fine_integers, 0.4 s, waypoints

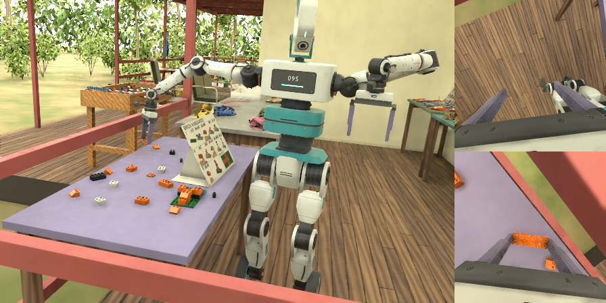R 133 -799 80, 9 -7 -99, -61 -79 0, 95. L 329 361 326, 0 0 -100, 0 -100 0, 128. Base. Camera 1879 439 618, -89 -38 -26, -41 91 7
13272,-79866,8027,29315,-9952,1751,9476,32898,36147,32562,-31407,-3,-4,12800,0,0,0

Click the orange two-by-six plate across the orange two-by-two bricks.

24007,-74538,15354,30034,-7959,1723,8478,32917,36150,32553,-31416,-1,-2,12800,3,2,-1
